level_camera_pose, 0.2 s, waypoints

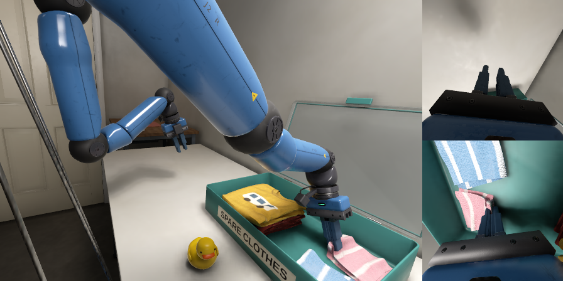R 345 360 445, 19 93 -32, -54 37 75, 3. L -114 229 825, 29 94 17, 81 -34 48, 20. Base. Camera 1169, 1 22 97, 100 -6 0
R586590361519593468446537575003 L471557456529594517581466548020 B500500500

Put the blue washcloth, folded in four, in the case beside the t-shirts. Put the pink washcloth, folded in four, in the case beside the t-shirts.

R586590361519593467446537575022 L472557456
